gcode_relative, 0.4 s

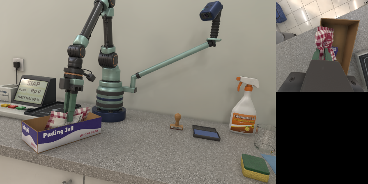R 331 -22 94, 18 -1 -98, -45 -89 -7, 16. Camera 901 355 326, -96 -22 -19, -24 97 8

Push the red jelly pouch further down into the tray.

G91 G1 X-3.6 Y-7.8 Z26.5 A-0.3 B-0.3 C-0.1 S15.3
